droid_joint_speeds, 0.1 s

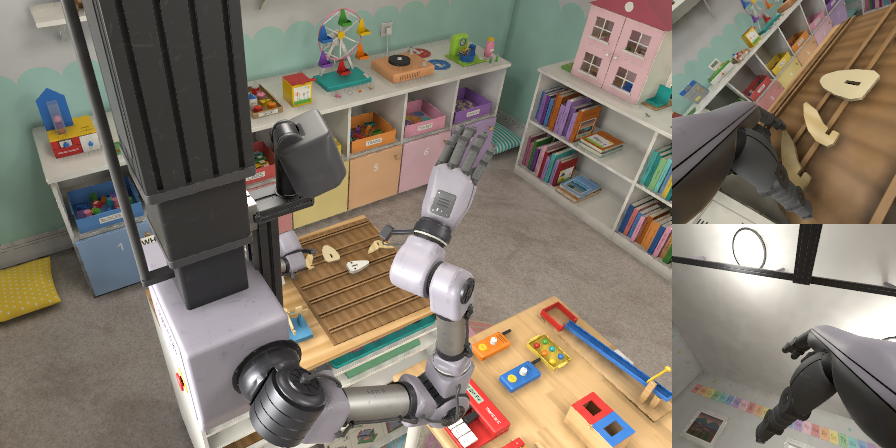R joints 57 6 132 -152 57 -170, 461 -76 855, 87 49 4, -2 -3 100, 96, tips 15 -12 123, 26 105 124, 5 106 125, -16 106 122, -40 102 103. L joints 8 28 61 -7 -53 69, 439 612 25, -1 1 -100, -42 -91 -1, 71, tips 15 12 123, 26 -104 125, 5 -44 74, -11 -40 66, -27 -38 59. Torso joints 579. Base. Camera -152 -683 1388, 39 66 -64, 87 -50 2

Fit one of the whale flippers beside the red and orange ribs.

[0.00, 0.00, 0.00, 0.00, 0.00, 0.00, 0.00, 0.000, 0.000, 0.000, 0.000, 0.000, 0.000, 0.000, 0.000, 0.000, 0.000, 0.000, 0.000, 0.000, 0.000, 0.000, 0.00, 0.00, 0.00, 0.00, 0.00, 0.00, 0.30, -0.002, -0.032, 0.015, -0.007, 0.030, 0.007, 0.000, 0.000, 0.000, 0.000, 0.000, 0.000, 0.000, 0.000, 0.000, 0.000, 0.000, 0.000, 0.00]
